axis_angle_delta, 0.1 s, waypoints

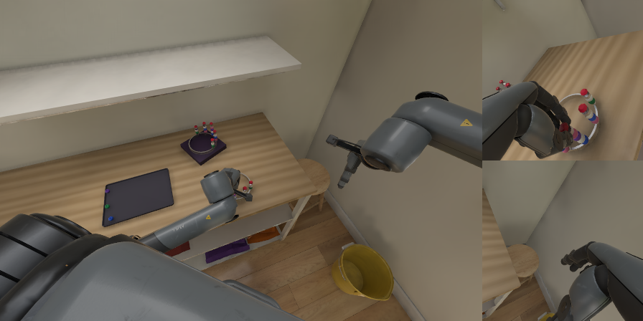R 519 -144 1074, 0 0 -100, 96 -28 0, 96, tips 17 -13 122, 29 106 123, 6 107 125, -18 107 121. L 442 186 879, 0 1 -100, -98 -18 0, 5, tips 16 -36 123, 25 -60 124, 6 -53 124, -14 -43 56. Camera 119 28 1501, 58 23 -78, 36 -93 0

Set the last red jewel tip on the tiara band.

right position: 0.1 0.0 0.0; rotation: -0.07 0.54 0.84 0.5
left position: 0.3 -0.1 -0.2; rotation: -0.01 0.01 -1.00 37.2; gripper: 0.0; thumb: 0.3 -1.0 -0.3; index: -0.1 0.6 -0.2; middle: 0.0 0.0 0.0; ring: 0.0 0.0 0.0
